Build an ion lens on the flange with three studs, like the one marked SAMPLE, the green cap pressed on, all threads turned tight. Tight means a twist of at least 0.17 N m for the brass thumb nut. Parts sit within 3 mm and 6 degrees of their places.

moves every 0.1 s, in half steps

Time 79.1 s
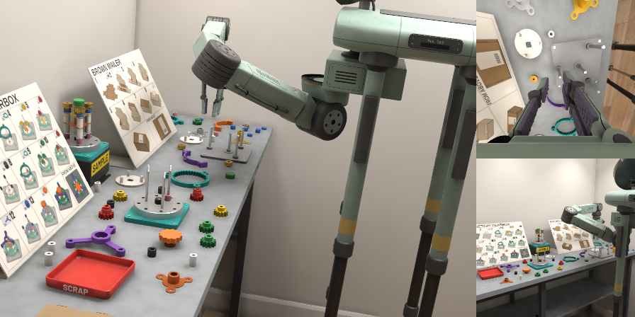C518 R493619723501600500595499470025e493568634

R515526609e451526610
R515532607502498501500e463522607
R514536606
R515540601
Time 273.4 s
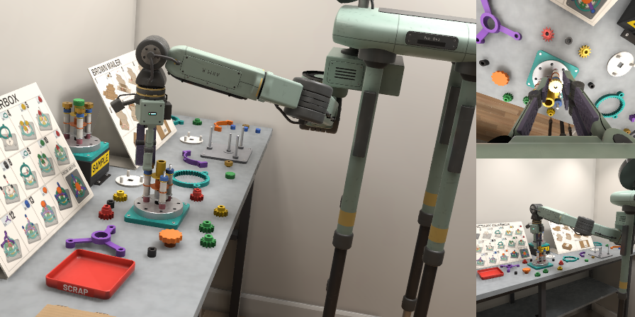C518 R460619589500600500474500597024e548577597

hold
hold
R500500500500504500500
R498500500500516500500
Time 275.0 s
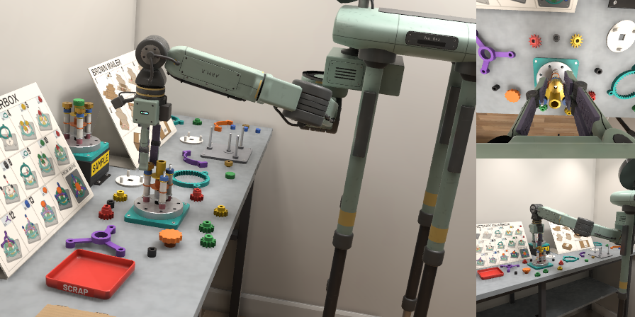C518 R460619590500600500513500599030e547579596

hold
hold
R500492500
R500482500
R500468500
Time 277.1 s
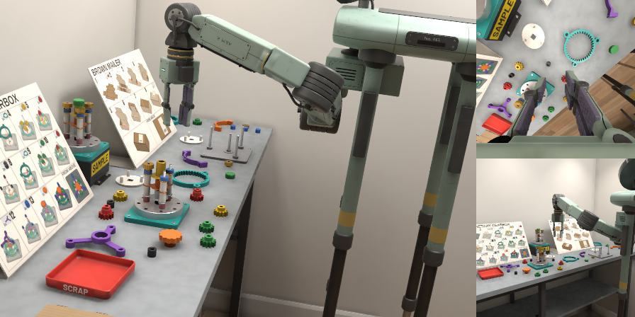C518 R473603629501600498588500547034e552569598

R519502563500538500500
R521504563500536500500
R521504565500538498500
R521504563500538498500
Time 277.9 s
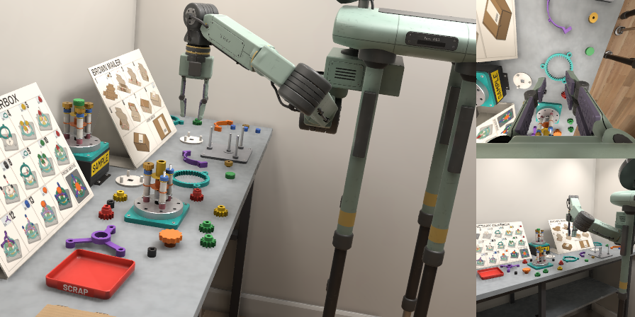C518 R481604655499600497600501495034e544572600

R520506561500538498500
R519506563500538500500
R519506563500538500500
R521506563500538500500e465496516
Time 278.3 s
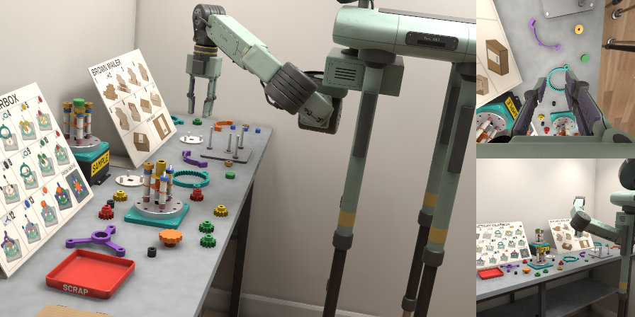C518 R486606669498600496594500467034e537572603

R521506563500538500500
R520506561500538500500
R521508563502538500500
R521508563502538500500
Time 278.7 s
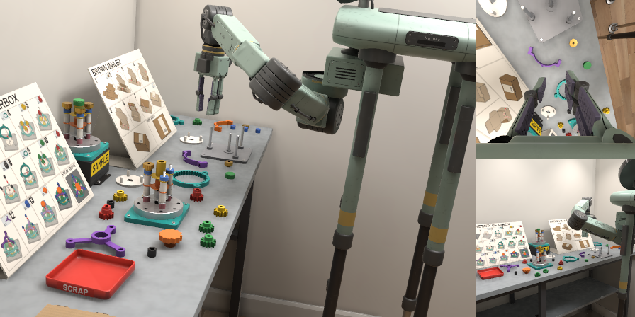C518 R491607684497600497579500439034e528572607

R521508563500538500500
R521508563500538500500
R521510563500538500500
R521510563500538500500
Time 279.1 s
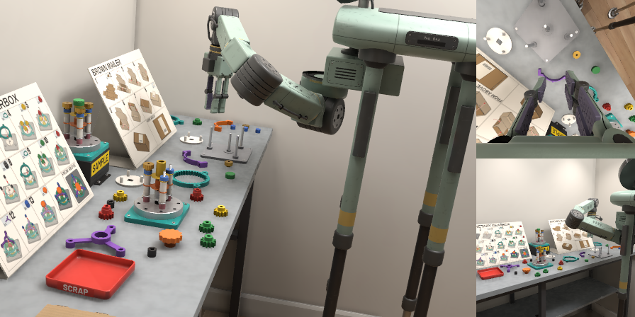C518 R495609698496600497558500419034e517572614

R519508563500538500500
R521508565500540500500e455492547
R521510563500538500500
R521510563500538500500
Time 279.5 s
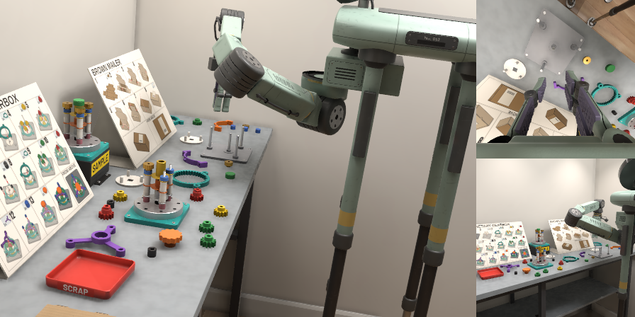C518 R499611710495600498536499407034e507570625

R518510561502538500500
R521510563502538501500
R520512561500538502500
R521512563500538500500
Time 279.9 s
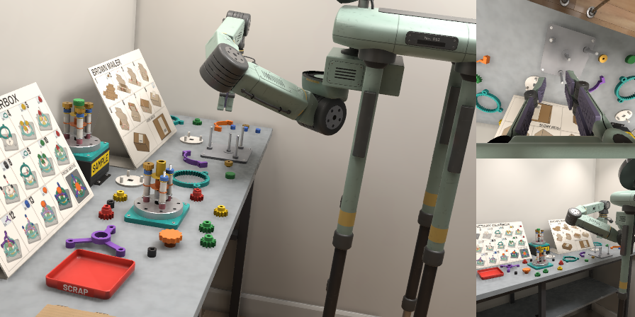C518 R504614725494600499505500400035e498570637

R521512565500538500500
R521512563502538501500
R520512561502538501500
R518512561500538500500
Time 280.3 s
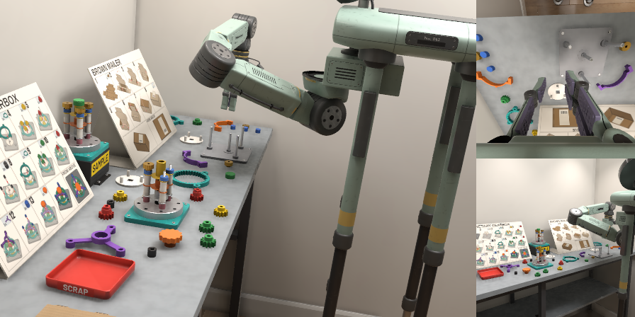C518 R508616739494600501476500403035e491571652

R518512561500538500500
R521514563502538500500
R521514563502538501500
R520514561500538502500
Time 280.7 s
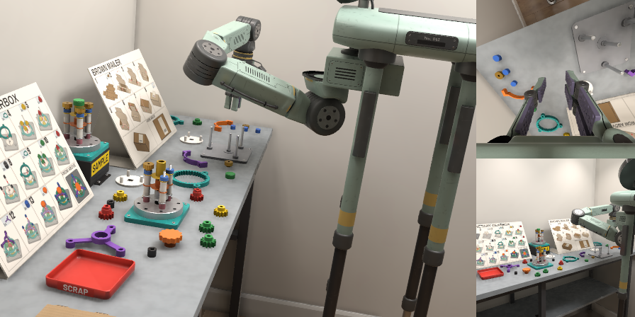C518 R512619751494600503452500412034e486573667

R520514561500538500500
R520516561502538500500
R520518561502538501500
R520518561502538501500
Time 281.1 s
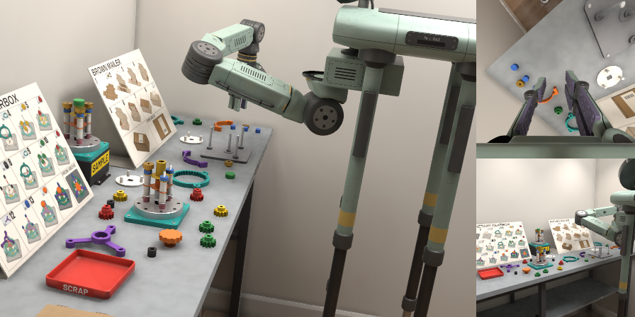C518 R517623765495600505427499432034e484576681

R520518561502538500500
R518520561502538500500
R520524561502540500500
R520526559502538501500
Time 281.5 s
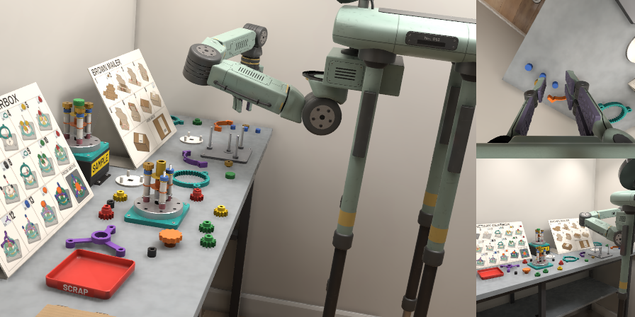C518 R521626777496600506412500452034e484580695

R519528555502538501500
R516530552500538500500
R513530546500538500500
R510530535502538500500
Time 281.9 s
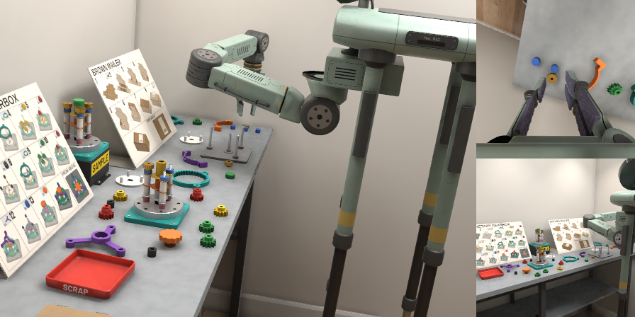C518 R525634790499600507401500483034e485585706

R507528521502536500500
R505522511502528500500
R501516504502516501500
R500508500502508501500
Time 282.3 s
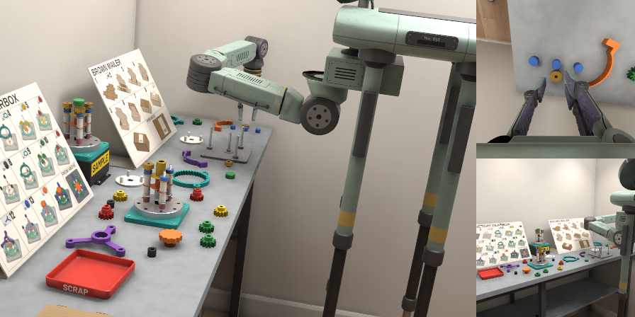C518 R526639793500600508400500504035e485589708

hold
hold
R500516502
R500532502
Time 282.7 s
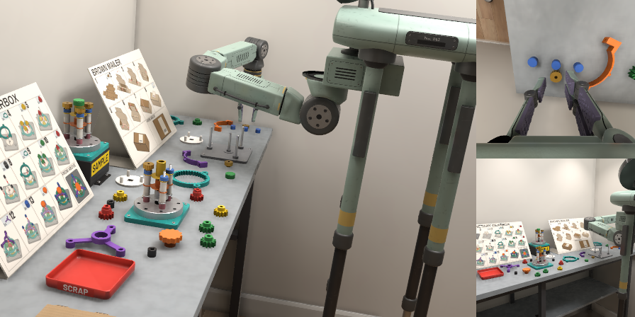C518 R526640793500600509400500505034e485590708

R500534500
R500526498500500498483
R500516500
R500508500500500500500
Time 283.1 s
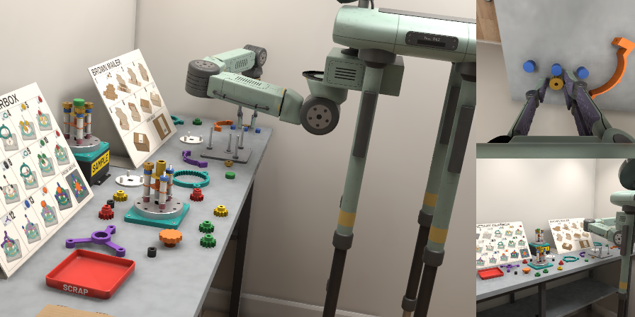C518 R526646793501600509400500505027e485593708

R500502500
hold
hold
R500492500
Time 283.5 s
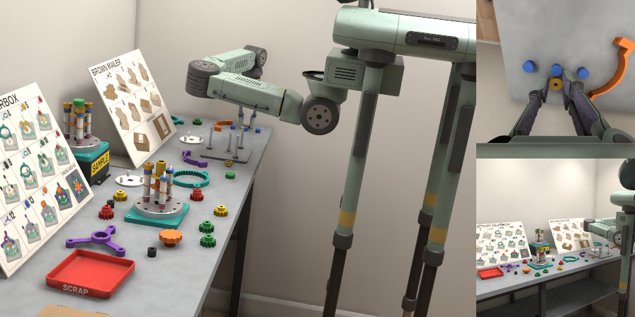C518 R526646793501600509400500505023e485593708

R500482500
R500468498
R497456497500498500500
R492446492498490500500
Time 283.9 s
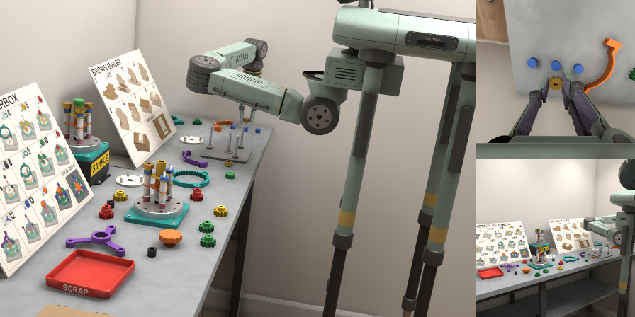C518 R525638793500600509400500503023e485590707

R489442486498480500500
R485440481498470500500
R482442473498464499500
R476448469498464499500
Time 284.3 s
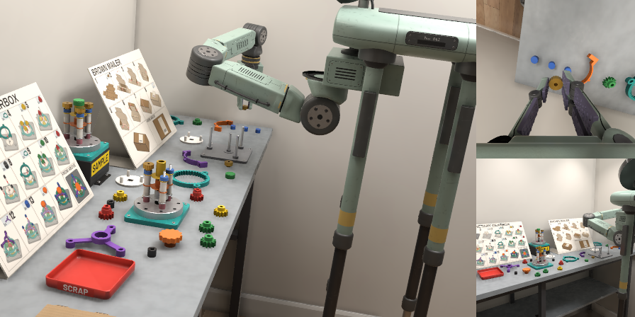C518 R522627789499600507401500484023e486582704

R473452463496464501500
R470458460496464501500
R468462458498464499500
R465466457498464499500
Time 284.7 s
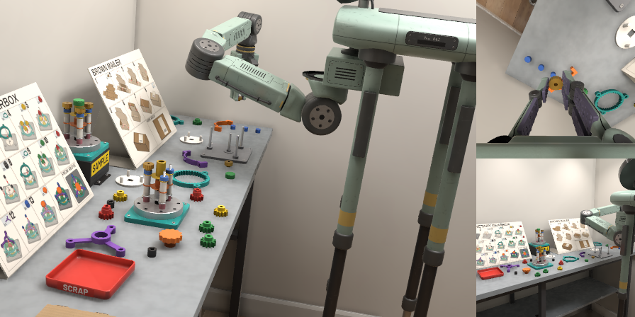C518 R516618780498600505409500458023e485576695

R465468455498464499500
R464470451498464499500
R464474451498466499500
R464478449496464499500
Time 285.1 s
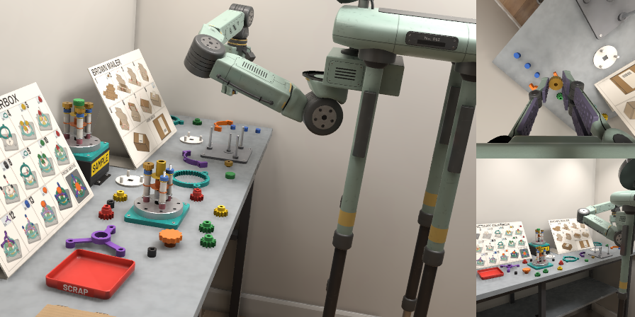C518 R508611770498600503423500436023e485572684

R462480451496464499500
R465484455498464499500
R467488456498464499500
R473496461497464497500
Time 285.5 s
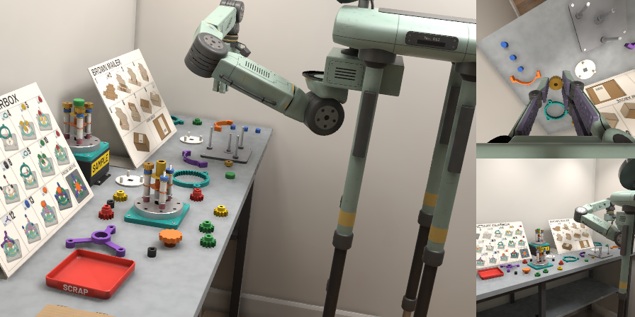C518 R500608759499600500446500416023e487570673

R477502472499466496500
R486506483500474498500
R493508489500484500500
R497506497498492500500
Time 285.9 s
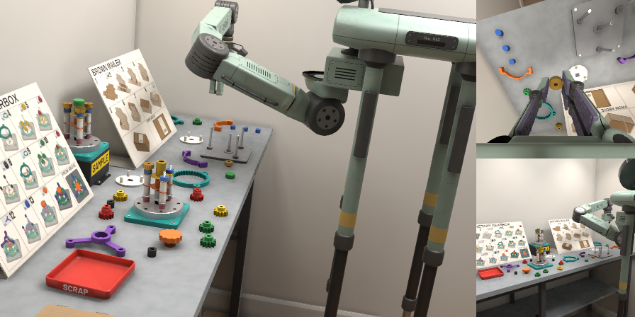C518 R497609755500600500461500408023e487569668

hold
R500500502500500500500
hold
hold
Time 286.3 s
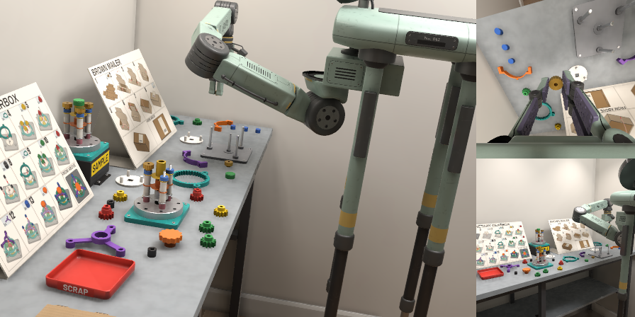C518 R497609755500600500462500407023e487569668

B499504507
B498510520
B496517534
R499498496 B494523547
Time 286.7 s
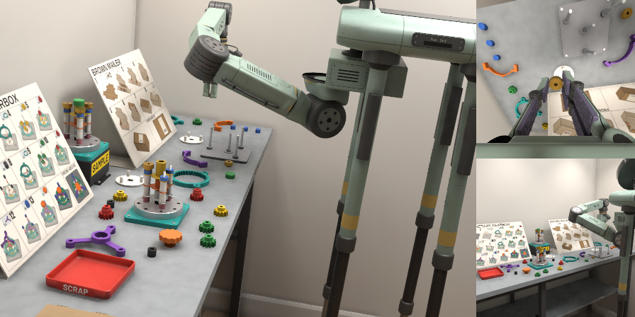C518 R491609741500600499469499405023e487569657

B492529557
B491533565
B490534569
B490535572
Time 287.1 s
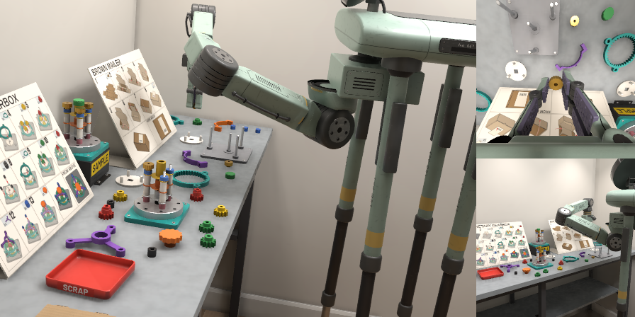C518 R481609704500600500485500401023e493569617

B490534569
B491533565
B492529558
B493524549
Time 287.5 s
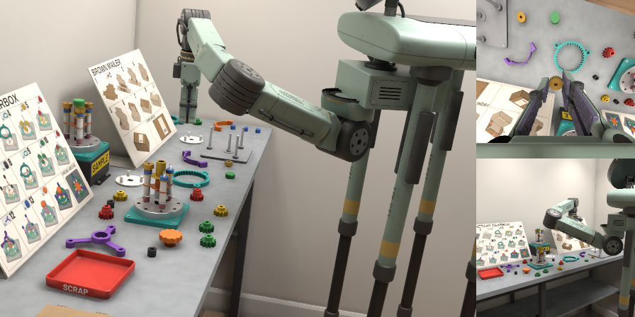C518 R478609660500600500505500400023e506570578

B495518538
B497511523
B499504509
hold
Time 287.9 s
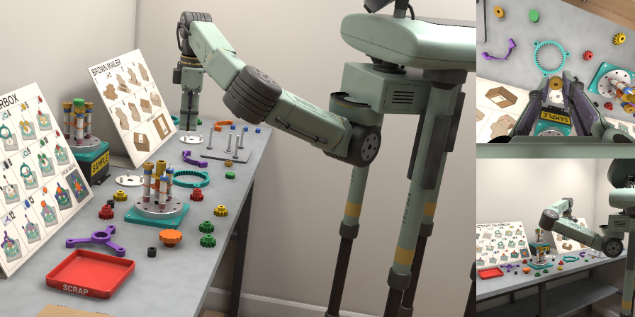C518 R479609643500600500513500401023e514570563

hold
hold
hold
R500500492500490500500
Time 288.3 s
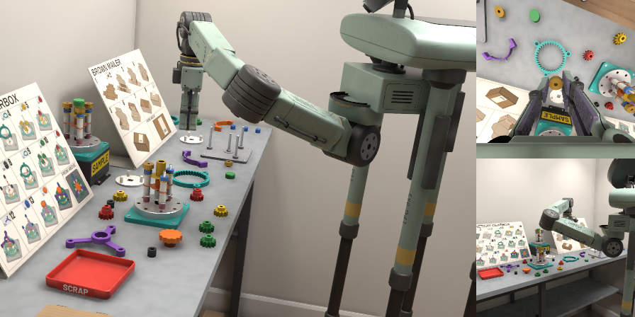C518 R479609644500600500513500401023e513569563

R498500484500478502500
R495500470499470502500
R495500460499466502500
R495500450499464502500
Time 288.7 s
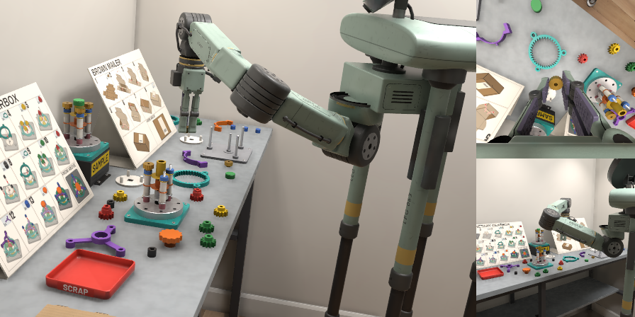C518 R478609637499600499536500407023e518568559

R495500442499464502500
R494498438499464502500
R491498436499464502500
R491496436499464502500
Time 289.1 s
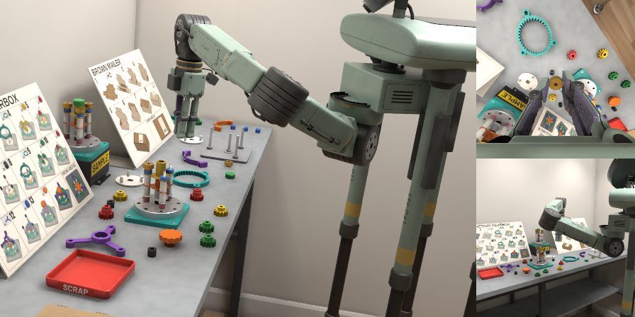C518 R477609625497600498557500418023e526567552

R492498438499464502500
R494498438496464501500
R493498436496464501500
R491498436497464503500
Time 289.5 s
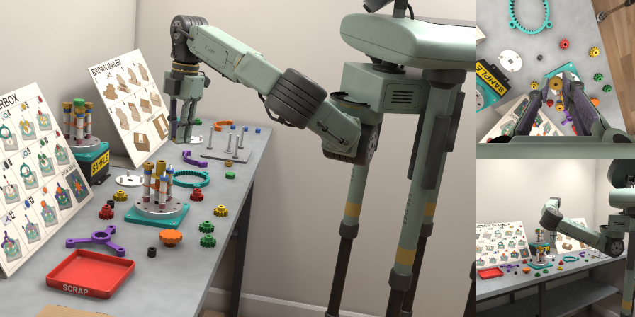C518 R475609610497600495579499439023e534566546

R492498438499464502500
R493502442498464500500
R494506448496464501500
R496508458496462501500
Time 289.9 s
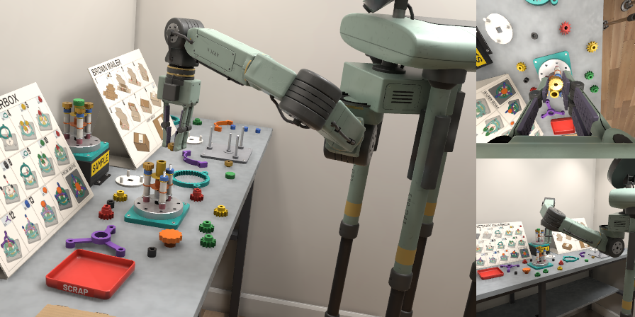C518 R474609597498600493593499463023e541565543

R497510470496466501500
R498512482498474500500
R498510492499484502500
R500506498
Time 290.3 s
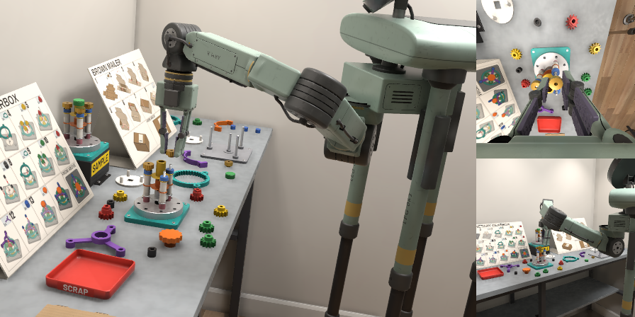C518 R473611594498600491598500478023e543564542

R500502500500498500500
R500500500
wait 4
R500500502
hold
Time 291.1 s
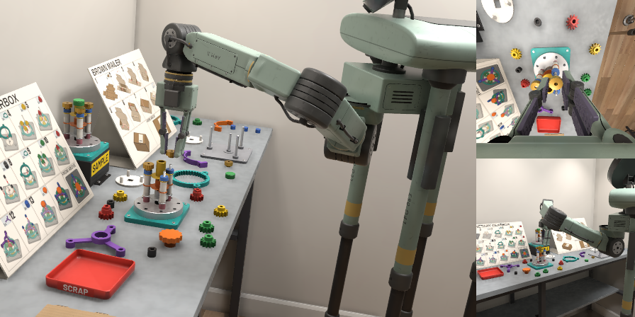C518 R473612594498600491598500479023e543564542

hold
hold
R500512500502500500500
R500524500504500499500
